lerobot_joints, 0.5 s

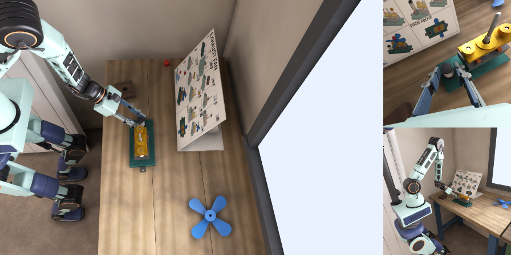R joints 7 38 24 142 39 -50 162, 496 30 55, 67 -18 -72, -26 -97 0, 41. Torso joints 355. Base. Camera 568 -545 1058, 12 46 -88, 99 -11 8
{"j1.pos": 6.7, "j2.pos": 38.4, "j3.pos": 23.7, "j4.pos": 141.6, "j5.pos": 39.4, "j6.pos": -50.2, "j7.pos": 161.6, "grip.pos": 30, "t1.pos": 355.3, "forward.pos": 0.0, "left.pos": 0.0, "turn_left.pos": 0.0}

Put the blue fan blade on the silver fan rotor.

{"j1.pos": 6.7, "j2.pos": 28.8, "j3.pos": 24.1, "j4.pos": 140.5, "j5.pos": 47.0, "j6.pos": -41.7, "j7.pos": 155.2, "grip.pos": 30, "t1.pos": 355.3, "forward.pos": 0.0, "left.pos": -0.2, "turn_left.pos": 0.0}
